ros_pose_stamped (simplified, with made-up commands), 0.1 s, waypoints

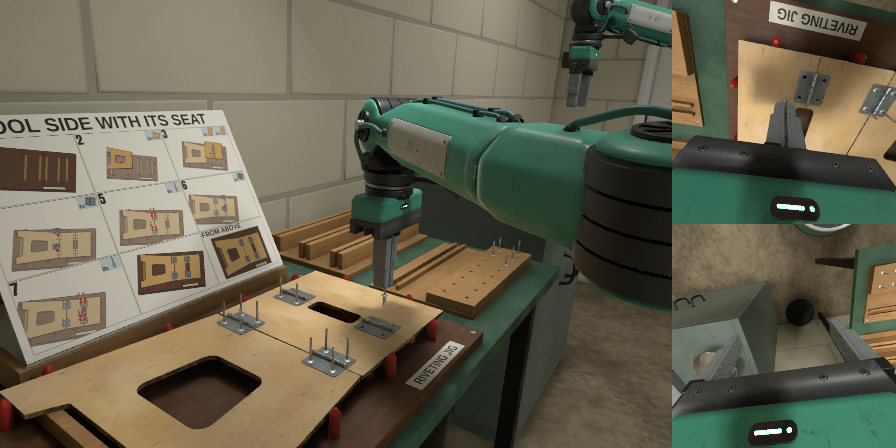R 458 -343 320, 0 0 -100, 0 100 0, 110. L 530 417 82, 0 -1 -100, 1 100 -1, 1. Base. Camera 218 972 338, 56 -78 -27, -81 -59 4
right_pose: {position: {x: 0.4581, y: -0.3434, z: 0.3199}, orientation: {x: 0.000, y: -1.000, z: 0.000, w: 0.001}}
right_gripper: {position: 0.1100}
left_pose: {position: {x: 0.5297, y: 0.4167, z: 0.0821}, orientation: {x: -0.003, y: -1.000, z: 0.003, w: 0.000}}
left_gripper: {position: 0.0011}
base: {forward: 0.0000, left: 0.0000, turn_left: 0.000}

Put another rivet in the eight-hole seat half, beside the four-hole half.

right_pose: {position: {x: 0.4583, y: -0.3442, z: 0.3196}, orientation: {x: 0.000, y: -1.000, z: 0.000, w: 0.001}}
left_pose: {position: {x: 0.5308, y: 0.4676, z: 0.0820}, orientation: {x: -0.003, y: -1.000, z: 0.002, w: -0.001}}
left_gripper: {position: 0.0001}
